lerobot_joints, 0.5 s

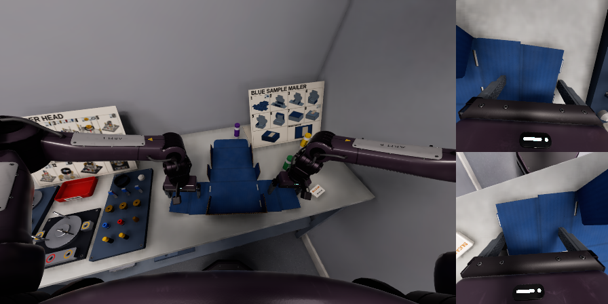R joints 95 56 -118 107 -61 1 138, 431 -238 22, -1 13 -99, -3 99 13, 110. L joints 94 38 -118 108 -70 -6 160, 418 182 20, -1 10 -100, -3 99 10, 109. Torso joints 766. Base. Head 0 49. Camera 134 -4 624, 66 0 -75, 0 -100 0
{"right_j1.pos": 95.0, "right_j2.pos": 55.7, "right_j3.pos": -118.4, "right_j4.pos": 107.3, "right_j5.pos": -60.6, "right_j6.pos": 0.7, "right_j7.pos": 138.1, "right_grip.pos": 100, "left_j1.pos": 94.0, "left_j2.pos": 38.3, "left_j3.pos": -117.6, "left_j4.pos": 108.1, "left_j5.pos": -70.1, "left_j6.pos": -6.4, "left_j7.pos": 160.2, "left_grip.pos": 99, "t1.pos": 766.3, "forward.pos": 0.0, "left.pos": 0.0, "turn_left.pos": 0.0, "pan.pos": 0.0, "tilt.pos": 48.8}

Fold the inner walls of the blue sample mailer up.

{"right_j1.pos": 97.9, "right_j2.pos": 54.3, "right_j3.pos": -114.2, "right_j4.pos": 111.2, "right_j5.pos": -64.8, "right_j6.pos": 3.1, "right_j7.pos": 143.7, "right_grip.pos": 100, "left_j1.pos": 93.4, "left_j2.pos": 37.5, "left_j3.pos": -118.1, "left_j4.pos": 107.4, "left_j5.pos": -70.0, "left_j6.pos": -7.1, "left_j7.pos": 160.4, "left_grip.pos": 100, "t1.pos": 766.0, "forward.pos": 0.1, "left.pos": 0.0, "turn_left.pos": 0.0, "pan.pos": 0.0, "tilt.pos": 48.7}
